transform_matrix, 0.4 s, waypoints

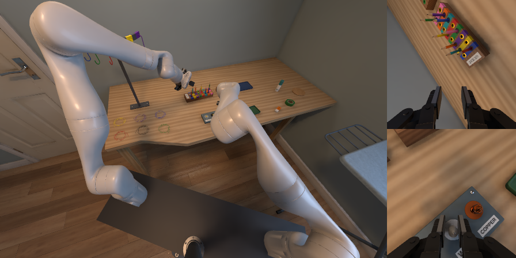R 717 -4 51, 51 -6 -86, -11 -99 0, 19. L 715 301 199, 69 4 -72, -71 20 -67, 30. Camera 14 21 717, 57 17 -81, 29 -96 0
right matrix: 0.852 -0.114 0.511 0.717 -0.096 -0.994 -0.062 -0.004 0.515 0.004 -0.857 0.051; gripper: 0.019
left matrix: -0.117 -0.711 0.693 0.715 -0.980 0.197 0.037 0.301 -0.163 -0.675 -0.720 0.199; gripper: 0.030

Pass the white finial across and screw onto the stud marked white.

right matrix: 0.855 -0.078 0.513 0.707 -0.065 -0.997 -0.043 -0.005 0.515 0.004 -0.857 0.053; gripper: 0.018
left matrix: -0.117 -0.711 0.693 0.715 -0.980 0.197 0.037 0.302 -0.163 -0.675 -0.720 0.199
